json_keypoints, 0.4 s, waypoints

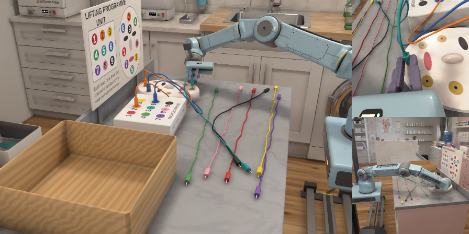R 669 -119 73, -15 91 -38, 99 17 0, 11. Base. Camera 341 1142 554, 26 -86 -44, -96 -29 0
{"arm": {"points": [687.1, -228.4, 118.0, 653.5, -121.4, 72.6, 683.9, -116.2, 72.8]}, "base": [0.0, 0.0, 0.000]}

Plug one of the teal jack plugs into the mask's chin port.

{"arm": {"points": [688.6, -225.1, 121.8, 660.2, -118.0, 74.7, 679.9, -114.6, 74.7]}, "base": [0.0, 0.3, 0.000]}
